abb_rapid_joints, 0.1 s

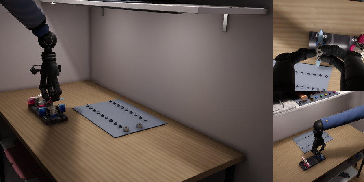R joints -6 129 0 119 -67 29 72, 537 -595 94, -4 -5 -100, 58 81 -6, 9, tips 0 -17 158, 15 15 160, -15 16 160. Torso joints 415. Base. Camera -592 -1293 534, 92 26 -29, 28 -96 3
MoveAbsJ [-5.6,129.1,0.1,119.0,-67.2,28.8,71.9], vmax, fine, tool0;
g_MoveTo 9.4;
Set_thumb [0.0,-16.6,158.4];
Set_index [15.2,15.2,160.1];
Set_middle [-15.2,15.5,160.0];
Set_torso [414.9];
Set_base [0.0,0.0,0.0];

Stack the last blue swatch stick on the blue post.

MoveAbsJ [-5.8,128.9,-0.1,119.1,-67.0,28.4,72.0], vmax, fine, tool0;
g_MoveTo 0.0;
Set_thumb [0.0,-11.2,155.3];
Set_index [15.2,10.3,157.8];
Set_middle [-15.2,10.5,157.7];
Set_base [0.1,0.0,0.0];
